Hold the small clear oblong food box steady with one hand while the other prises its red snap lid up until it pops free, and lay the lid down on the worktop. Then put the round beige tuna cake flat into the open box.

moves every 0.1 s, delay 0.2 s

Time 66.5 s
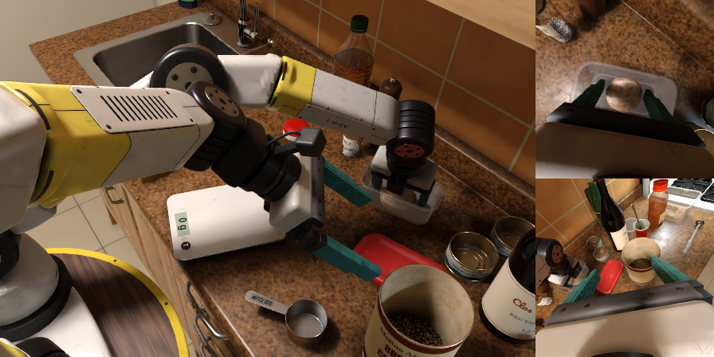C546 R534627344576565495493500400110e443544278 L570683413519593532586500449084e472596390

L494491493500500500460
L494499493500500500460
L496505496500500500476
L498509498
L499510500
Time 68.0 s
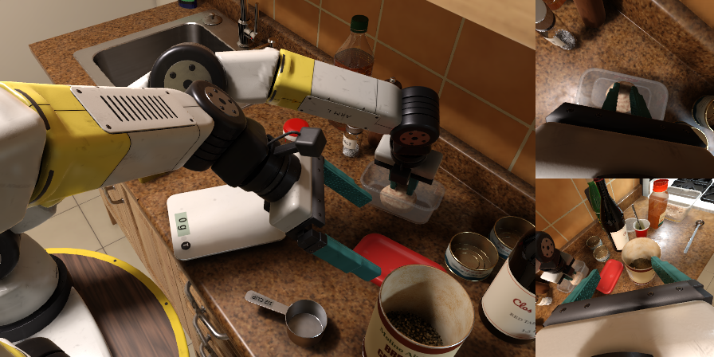C546 R534627344576565495493500400110e443544278 L572679415519593532586500449024e472597390

hold
hold
L498494499499500500506
L497485498499500500520
L497472498
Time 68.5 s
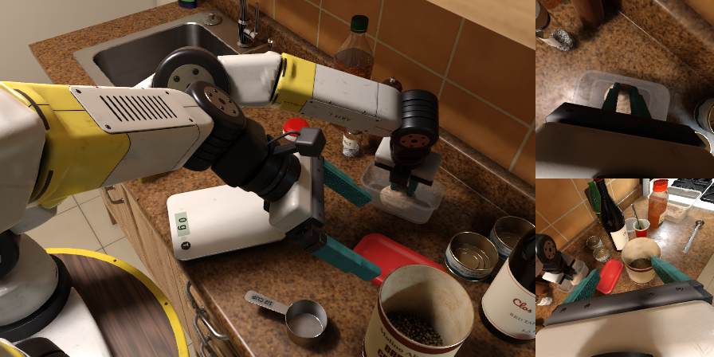C546 R534627344576565495493500400110e443544278 L572680415520593532586500449024e472598390

L496463496501500500540
L494463495504504498529
L494467496507508496529
L493473497508510494500
L494479497509511493515e478469495
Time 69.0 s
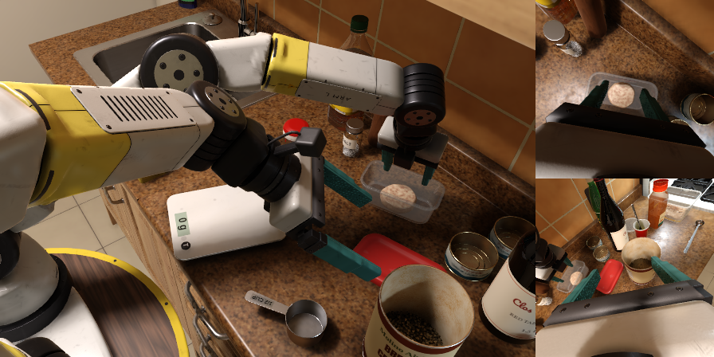C546 R534627344576565495493500400110e443544278 L571666414522592534584500447068e469590389

L494484497508510493500
L495487497506508495506
L496490499504506496500
L497494498503504497500
L497497499
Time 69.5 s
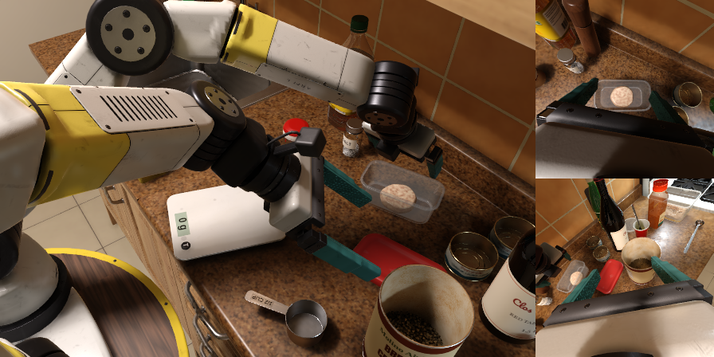C546 R534627343576565495493500400110e443544278 L568655412539583541573500432110e457575387

hold
hold
hold
hold
hold
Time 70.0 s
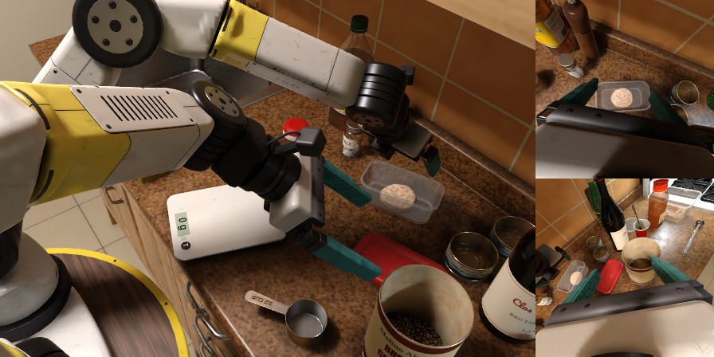C546 R534627344576565495493500400110e443544278 L568654412542580542571500429110e455572387

hold
hold
hold
hold
hold
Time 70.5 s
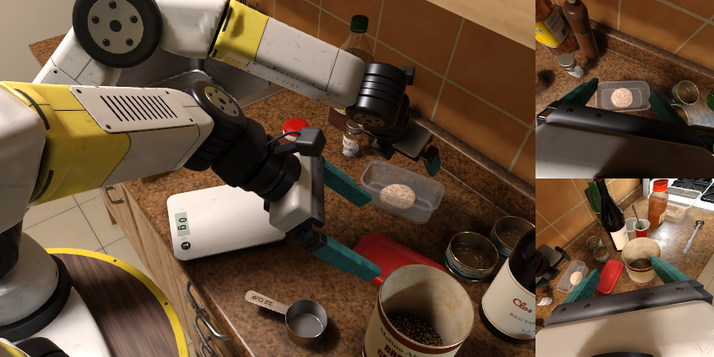C546 R534627344576565495493500400110e443544278 L568654412542580542571500429110e455572387

done
